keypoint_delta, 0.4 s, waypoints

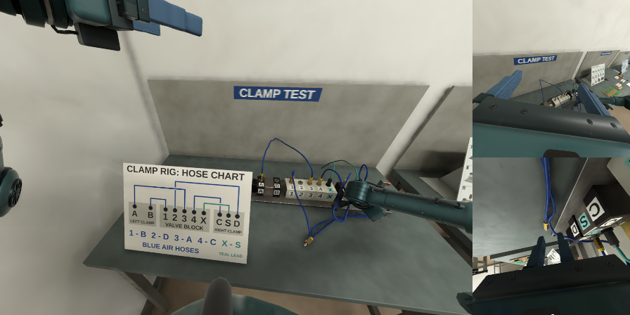R 508 510 372, 68 70 23, -23 -10 97, 24. L -103 -23 317, 66 18 73, 74 3 -67, 110. Base. Camera 579, 0 58 81, 100 0 0

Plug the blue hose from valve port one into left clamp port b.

R497505502505495490501504490 L500500500 B500500500
